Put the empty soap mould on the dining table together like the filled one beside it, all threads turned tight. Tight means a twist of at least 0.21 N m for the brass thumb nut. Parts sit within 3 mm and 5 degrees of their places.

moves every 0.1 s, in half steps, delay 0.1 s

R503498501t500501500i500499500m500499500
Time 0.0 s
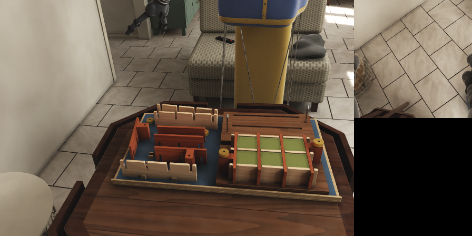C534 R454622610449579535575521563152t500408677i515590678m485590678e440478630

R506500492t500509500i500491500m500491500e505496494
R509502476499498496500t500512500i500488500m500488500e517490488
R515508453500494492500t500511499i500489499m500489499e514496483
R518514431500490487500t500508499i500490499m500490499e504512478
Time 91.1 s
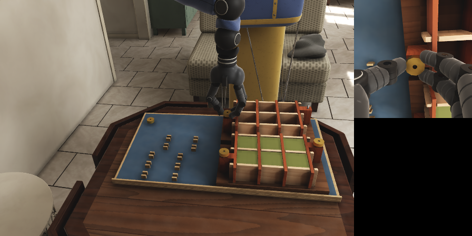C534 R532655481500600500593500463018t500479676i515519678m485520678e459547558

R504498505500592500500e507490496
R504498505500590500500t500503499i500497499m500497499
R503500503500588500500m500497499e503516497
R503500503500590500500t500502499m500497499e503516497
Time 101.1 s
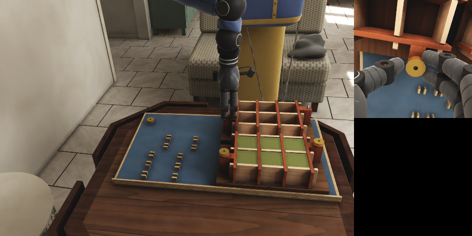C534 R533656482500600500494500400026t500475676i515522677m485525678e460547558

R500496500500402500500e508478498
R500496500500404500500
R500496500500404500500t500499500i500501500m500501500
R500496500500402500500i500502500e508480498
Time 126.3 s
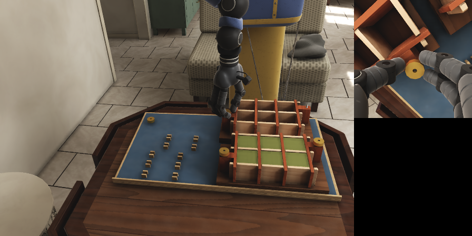C534 R533655483500600501422500437024t500476677i515519676m485527679e473515557

Ri500506501m500499499
Rt500498500i500504501
Ri500503501
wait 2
R497498505t500502500i500499500m500499500
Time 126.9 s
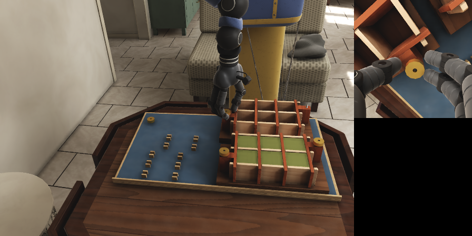C534 R533655483500600501422501437033t500472677i515526678m485527678e473515557

R495498510t500506498i500496499m500496499
Rt500505500i500495500m500495500
R499496504t500504500
Rt500503501i500496501m500496501
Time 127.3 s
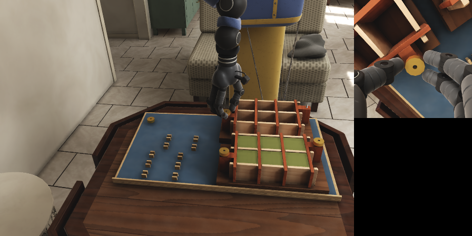C534 R532656484500600501422501437025t500476676i515524677m485524677e472514558

Rt500502500i500498500m500498500
Rt500509497i500493498m500493498
R503498501498508501500t500515493i500489495m500488495
R503498501498544501500t500512495i500491496m500490496e495516497
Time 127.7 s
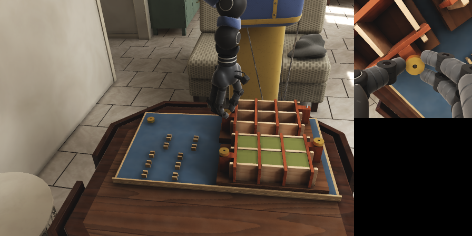C534 R532656484500600501422500438020t500479676i515520678m485522678e471514558

R502496499500580500500t500511496i500492497m500491497
R502496499500598500500t500510497i500493498
R502496499500604500500
R502496499500604500500e486538496
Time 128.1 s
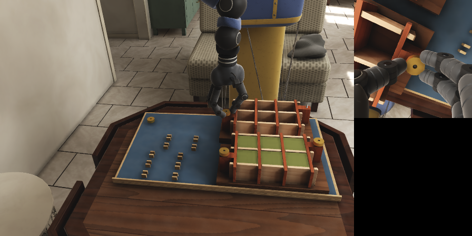C534 R532656484500600500402500482018t500480676i515519677m485520677e469519558

R502496499500600500500m500493498
R502496499500600500500t500509497i500494498
R500498500500600500500
R500498500500598500500t500507497i500494498m500494498e489530499
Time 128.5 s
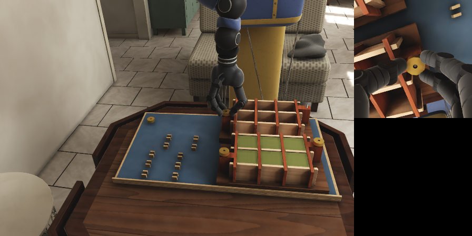C534 R532656483500600501421500562018t500480676i515519677m485521677e465526558

R501498502500598500500t500507498i500495499
R501498502501600502500
R501498502501598502500m500495499
R501498502500598500500t500509497i500494498m500494498e493532498
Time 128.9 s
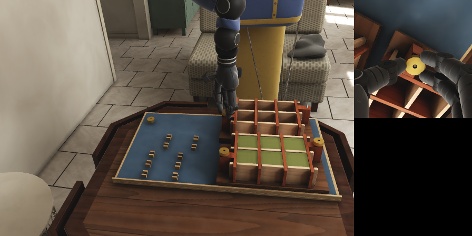C534 R532656483500600501475499597018t500479676i515519678m485520677e462533558

R501498502500598500500t500515494i500489496m500489496
R501498504500598500500t500516493i500488495m500488495
R501498504500598500500i500487496m500487496e494526500
R501498504500598500500t500517493
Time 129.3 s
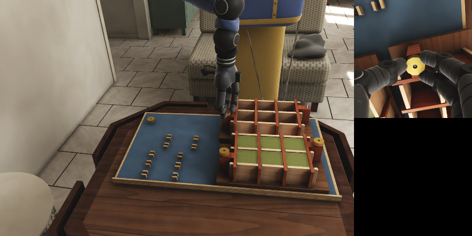C534 R531656483500600501546500589017t500480676i515519677m485520677e460539558

R503496503500598500500i500487496m500487496
R503498503500598500500
R504498505500598500500e497524499
R504498505500600500500t500516494i500489496m500489496
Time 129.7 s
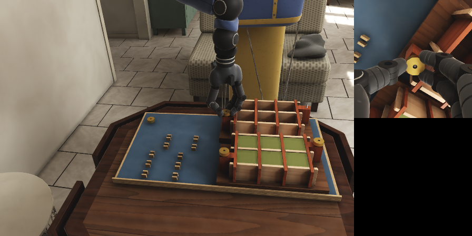C534 R531656484500600501596500527016t500480676i515518677m485519677e458544559

R503498503500588500500
R504498501500552500500t500515494i500492497
Ri500493497
Rt500515494m500488496
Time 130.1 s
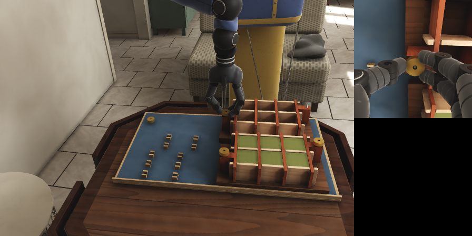C534 R531656484500600500597500478016t500480676i515516677m485520678e457548559

hold
R504498499500508500500e507492496
R504496499500530500500e511462496
R504496501498544501500e512450498
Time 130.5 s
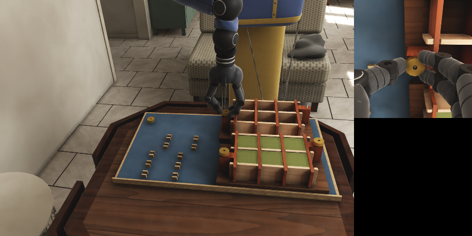C534 R531656484500600501596500473016t500480676i515516677m485520678e457547559

R503496501498532501500
R502496499
Ri500496498m500485495
hold
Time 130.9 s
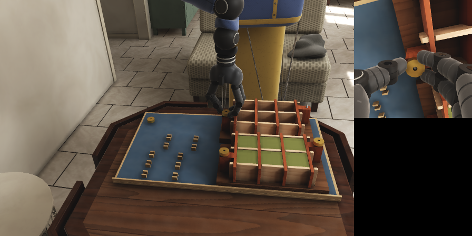C534 R531656484500600500590500456016t500480676i515515676m485522678e459540559

R502496499500512500500
R502496499500546500500e501510497
R502496499500568500500
R500496500500548500500t500515494i500498500m500483495
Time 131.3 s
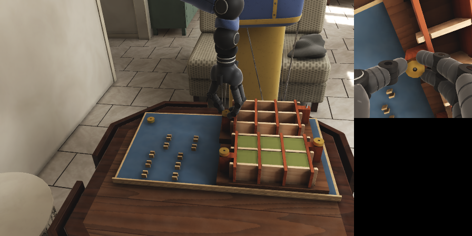C534 R531656484500600500583500444015t500481676i515514676m485523678e459541559

hold
Ri500501501m500480493
R500498500t500513495m500481494
Rt500509497m500487496
Rt500502499i500500499m500497499
Rt500499500i500501500m500501500
Rt500498500i500503500m500502500
Rt500497500i500504501m500503500
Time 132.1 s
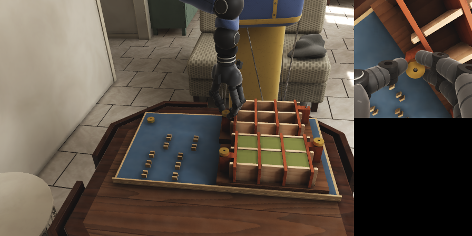C534 R532656485500600500569500428016t500481676i515512676m485526679e458543559

Rt500494500i500509501m500504500
Rt500493500i500515502m500505499
Rt500494500i500516502m500501499
Ri500509501m500498499
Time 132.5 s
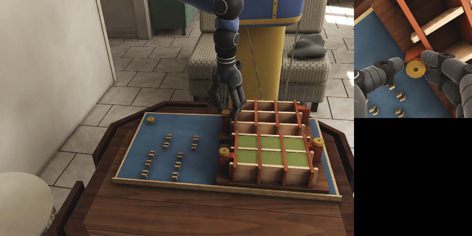C534 R531656484500600500569500428031t500473676i515524677m485531679e458543559

Ri500502501
R501496502500488500500i500501500m500499500
R500496500500452500500t500503500i500498500m500498500e506486498
R500494500500418500500t500499500i500499500m500499500
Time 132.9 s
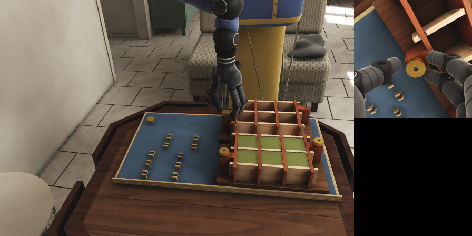C534 R531656484500600500575500433035t500471676i515529678m485529678e458542559

R502494499501404502500t500502499i500497499m500497499
R502494499498402501500t500498500i500499500m500499500
R502496499500402500500t500499501e511476496
R502496499500404500500
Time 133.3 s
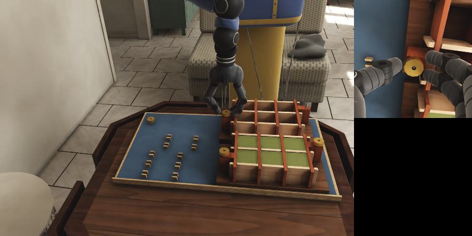C534 R531655484500600500600500498033t500472676i515527678m485527678e460537559

R504496499500402500500
R503500501500400500500e513478496
R502498499498402501500
R504496499498404501500
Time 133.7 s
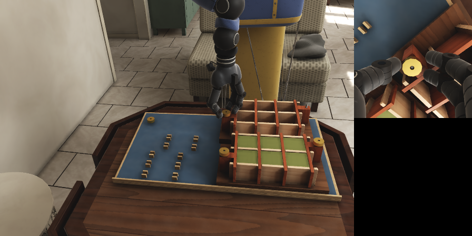C534 R531655483500600501576499565034t500471677i515528678m485527678e462531558

R504500501500414500500
R504498501500450500500e511486496
hold
hold
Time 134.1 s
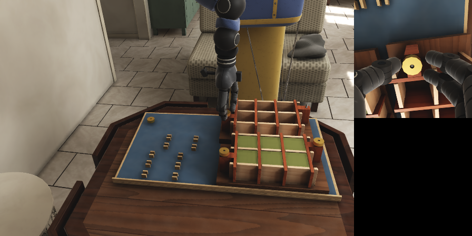C534 R531656483500600501536499593034t500471677i515527678m485527678e465527558

hold
R499496498t500501500
R499496496t500505498i500497499m500497499
Rt500504500i500497500m500497500
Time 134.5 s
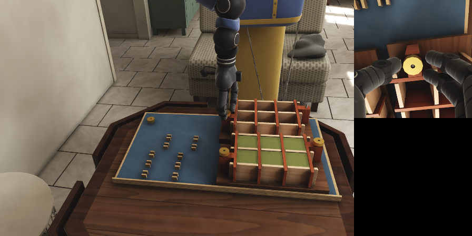C534 R531656483500600501536499593033t500471677i515527678m485527678e465526558

R502498499t500504500i500490500m500490500
Rt500503501m500496501
Rt500504500i500496500m500496500
R501496502t500505500i500501500m500501500
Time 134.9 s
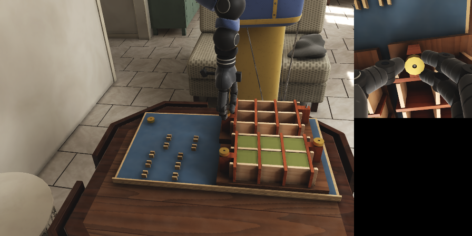C534 R531656482500600501536499593022t500476677i515521678m485521678e465526558

Rt500506498i500494498m500494498
Rt500513495i500487496m500488496
hold
Rt500513495i500487496m500488496
R503496501500506500500t500514494m500488496
R501496502500538500500t500515494i500487496m500487496
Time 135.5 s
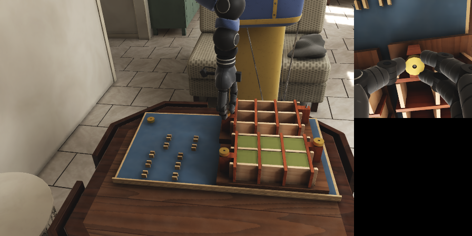C534 R531656482500600501536499593018t500479676i515519678m485519678e465526558

R501496502500568500500t500516493i500486495m500486495
R501496502500554500500i500487495m500486495
Rt500515494i500490496
R504496501499504503500
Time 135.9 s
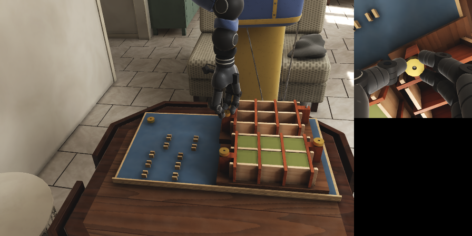C534 R530656483500600501565499576017t500480676i515517677m485521678e463530558

hold
hold
R504496501500538500500e497512499
R503496501500572500500t500513495i500492497m500484494
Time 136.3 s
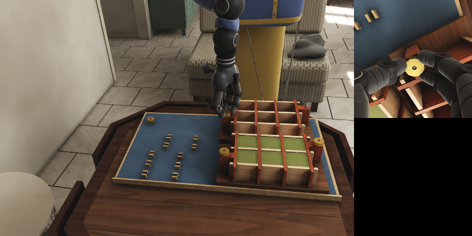C534 R530656483500600500566500576017t500479676i515517677m485521678e463530558

R503496501500556500500t500511496i500494498m500487496
Rt500512495i500494498m500486495
R504496501500504500500t500513495m500485495
hold
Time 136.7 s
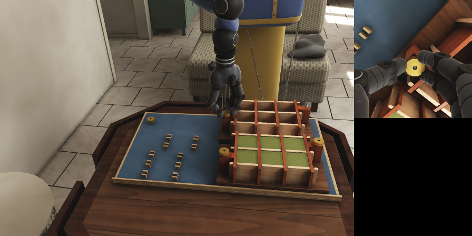C534 R530656483500600501587500549016t500479676i515515677m485521678e462533558

R504496501500504500500
R504496501500526500500
R503496501498544501500e497514499
R504496501498536501500
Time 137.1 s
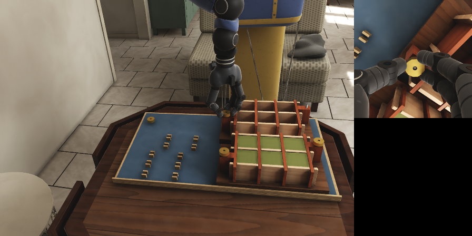C534 R530656483500600501591500542016t500479676i515515677m485521678e462534558

R504496501i500498499m500483494
hold
Rt500512496i500501500
Rt500509497m500487496
Rt500503499m500496499
Rt500499500m500501500
Rt500498500i500502500m500502500
Rt500497500i500503500m500503500
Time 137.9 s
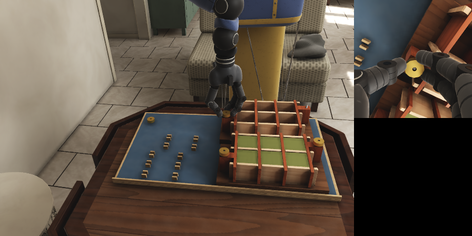C534 R530656483500600500596500527018t500478676i515513676m485523679e461534558

Rt500496500i500505500m500504500
Rt500493500i500514501m500505499
Rt500495500i500516501m500503499
Ri500513501
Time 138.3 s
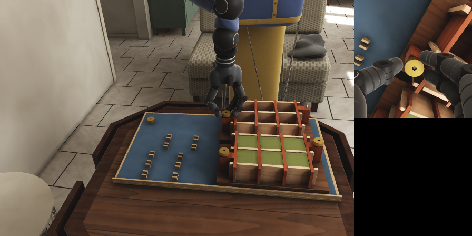C534 R530656483500600500596500527027t500474676i515519677m485527679e461534558

Ri500504501
R503498501500494500500i500501501
R503498501500458500500t500503500i500498500m500497500
R503496501500424500500t500500501i500497500m500499500e511482496
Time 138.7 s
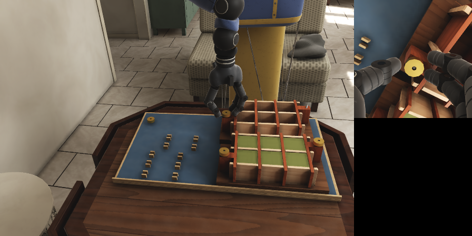C534 R531656483500600500595500533036t500471676i515530678m485528678e461534558

R503496501500438500500t500502500m500498500
R503496501500474500500t500499500m500501500
R503496501500494500500
Rm500501500
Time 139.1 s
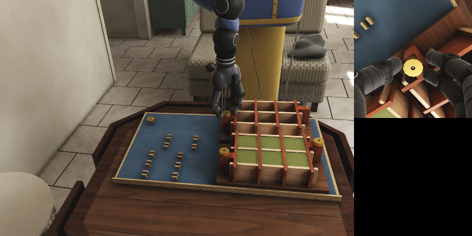C534 R531656483500600500577500564033t500472676i515528678m485527678e463531558

Rt500501500i500498500m500498500
R502498499t500503499
R503498495t500501500
Rt500504500i500495500m500495500
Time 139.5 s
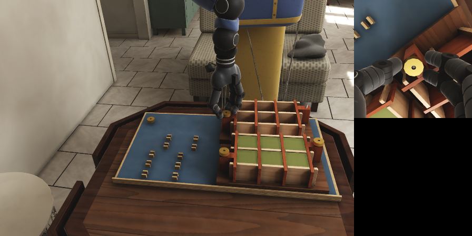C534 R531656482500600500577500564031t500473676i515526678m485526678e463531558

R502496499m500495500
Rt500504500i500495500m500495500
Rt500504500i500495500m500495500
Rt500504500i500495500m500499500
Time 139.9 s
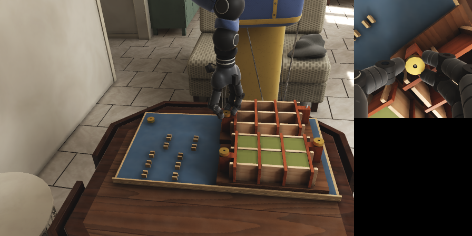C534 R531655482500600500577500564022t500477676i515522678m485521678e463531558

Rt500501500i500499500m500499500
Rt500506498i500495498m500493498
Rt500513495i500489496m500488496
Rt500511495i500490496m500489496
Rt500511496i500490497
hold
R503496501500502500500
R501496502501532502500m500490497
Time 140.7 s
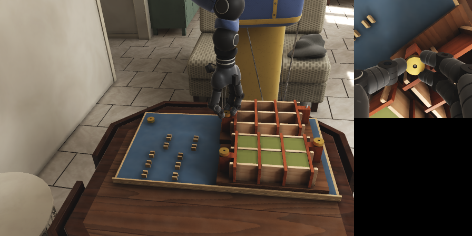C534 R531656482500600501577499564017t500480676i515519678m485519678e463531558

R501496504501566502500
R501498502498556501500e494518500
R503498501498526501500t500513495i500491497m500487496
Rt500514495m500485495
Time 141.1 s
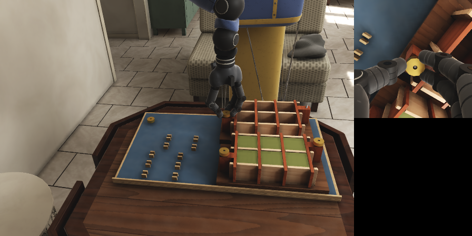C534 R530655482500600500594500535017t500479676i515517678m485521679e462534558

R504498499500502500500t500513495i500493497
R504496499500502500500m500486495
R503496501500522500500
R503498501500544500500e506492498
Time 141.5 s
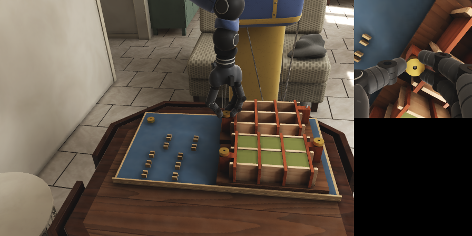C534 R530655482500600500595500532017t500479676i515516677m485521679e462534558

R502496499500538500500i500495498e511482496
Ri500497499m500484495
hold
R502496499
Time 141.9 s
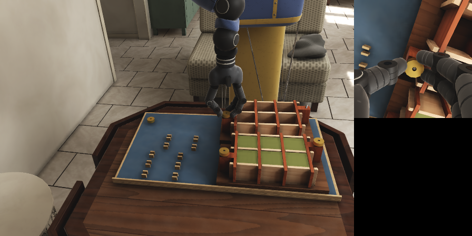C534 R530656482500600501599500512016t500480676i515514677m485522679e463532558

Rt500511496i500498499m500485495
Rt500504499i500499500m500494499
Rt500499500i500501500m500501500
Rt500498500i500502500m500502500
Rt500497500i500503500m500503500
Rt500496500i500504500m500503500
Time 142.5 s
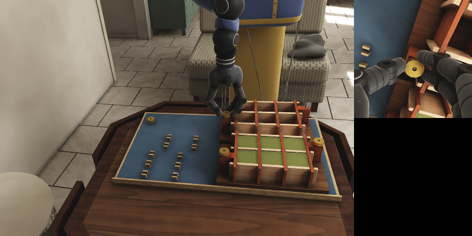C534 R530655482500600501599500512019t500478676i515515677m485525679e463532558

Rt500494500i500511500m500505499
Rt500495500i500513500m500503499
Ri500510501m500501499
Rt500498500i500504501
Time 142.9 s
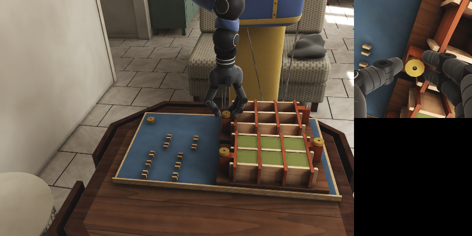C534 R530655482500600501599500512032t500472676i515525677m485529678e463531558

R503498501500498500500t500499500i500499501m500499500
R503496501500468500500t500502500i500499500m500498500
R504496499500428500500t500500501i500499500m500499500e513482496
R503494497500406500500
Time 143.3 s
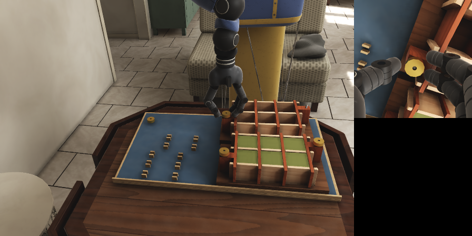C534 R530656482500600501598500520034t500471676i515528678m485528678e463531558

R504494499500402500500t500499500
R501494497498402501500e520470496
R504498499498398501500
R506496498500398500500
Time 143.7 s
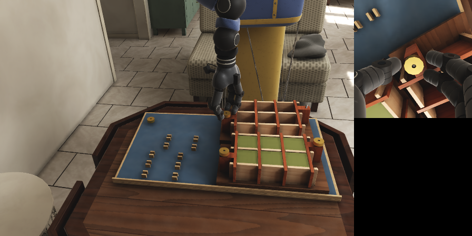C534 R531655481500600501568500574034t500471677i515528678m485527678e467524557

R504500499500396500500e525472494
R504498499500410500500
R503498501500448500500
R503496501
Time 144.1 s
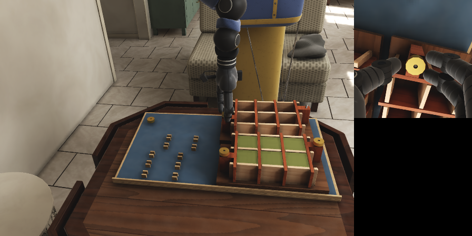C534 R531656480500600501492499600034t500471677i515528678m485527678e472517557

hold
hold
R503498503t500506500i500494500m500494500e495514497
Rt500512500i500488500m500488500e491520499
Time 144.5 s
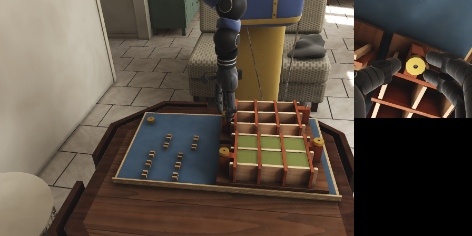C534 R531656480500600501485499599034t500471677i515528678m485527678e472517557

R503498503t500512500i500488500m500488500
R503496503500502500500t500502499i500499499m500499499e495516497
R501498502500518500500t500509496i500495497m500494497e487530498
R501498502500534500500t500517491i500488494m500488494
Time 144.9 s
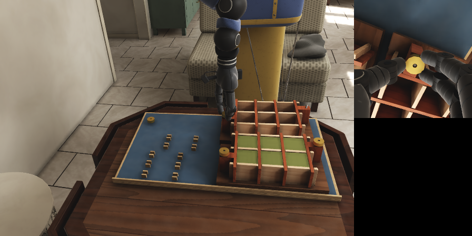C534 R531655481500600501485499599020t500478678i515521679m485520679e470519557

R501498502500526500500t500515493i500490496m500490496
Rt500516493i500490496m500489496
Rt500513495m500490497
Rt500516493i500489496m500488496
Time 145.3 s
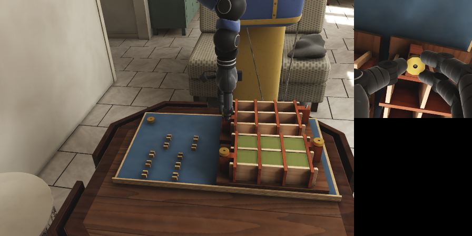C534 R531656480500600501502499600016t500480675i515519677m485519677e468522557

R503494501499504503500t500519491i500486495m500486494
R501494502499516503500
R501496502500528500500t500521491i500484495m500484494
R501496502500522500500
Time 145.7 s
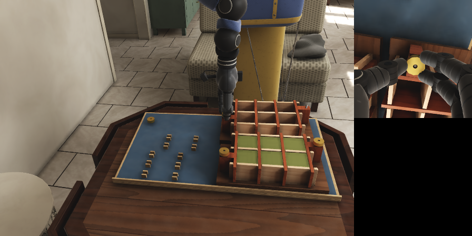C534 R531656480499600500506500600016t500481675i515519677m485519677e469523557

hold
hold
R503496503500514500500
R503496503500526500500
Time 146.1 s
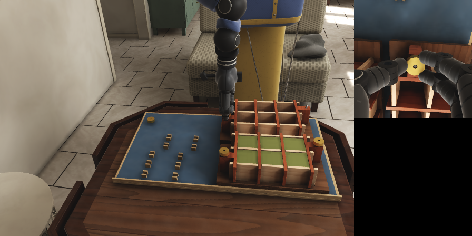C534 R531656481499600501516499599015t500481675i515518677m485519677e468524557

R503496501500520500500
hold
R505496503500504500500i500487495m500482493
hold
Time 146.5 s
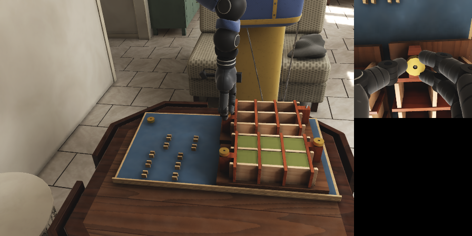C534 R531656481500600501526499596016t500480675i515517677m485520677e467525557

hold
R504496501498516501500
R503496501498528501500
R503496503500522500500
R504496501
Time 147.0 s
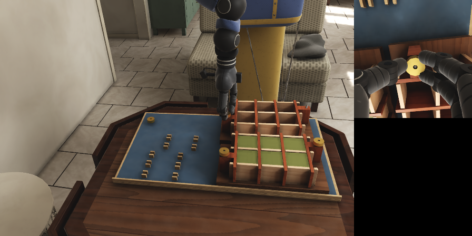C534 R531656481500600500535500594016t500480675i515517677m485520677e466526557

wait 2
Rt500516493i500491496m500486495
Rt500506498i500497499m500495499
Rt500499500i500501500m500501500
Rt500498500i500502500m500502500
